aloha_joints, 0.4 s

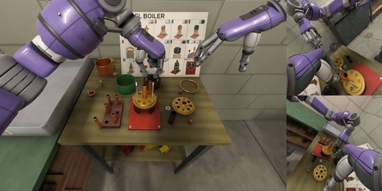R joints 117 64 -61 103 114 -84 -32, 472 -216 224, 0 0 -100, 26 96 0, 96, tips 15 -12 123, 21 106 124, 4 106 125, -13 107 122. L joints 108 21 -58 85 100 -87 -41, 507 -25 164, 0 -2 -100, 21 98 -2, 9, tips 15 -30 125, 15 -64 126, 6 -43 73, -10 -40 65. Torso joints 355. Base. Head 0 48. Camera 186 0 412, 67 0 -74, 0 -100 0
[1.885, 0.370, -1.006, 1.484, 1.738, -1.518, -0.711, 0.09, 0.015, -0.030, 0.125, 0.015, -0.064, 0.126, 0.006, -0.043, 0.073, -0.010, -0.040, 0.065, 2.039, 1.122, -1.066, 1.798, 1.998, -1.457, -0.565, 1.00, 0.015, -0.012, 0.123, 0.021, 0.106, 0.124, 0.004, 0.106, 0.125, -0.013, 0.107, 0.122, 0.355, 0.000, 0.000, 0.000, -0.001, 0.838]

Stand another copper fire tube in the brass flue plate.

[1.821, 0.585, -0.966, 1.801, 1.703, -1.451, -0.457, 0.11, 0.015, -0.028, 0.125, 0.015, -0.064, 0.126, 0.006, -0.043, 0.074, -0.010, -0.041, 0.065, 2.041, 1.122, -1.066, 1.798, 1.998, -1.458, -0.564, 1.00, 0.015, -0.012, 0.123, 0.021, 0.106, 0.124, 0.004, 0.106, 0.125, -0.013, 0.107, 0.122, 0.354, 0.000, 0.000, 0.000, -0.002, 0.837]
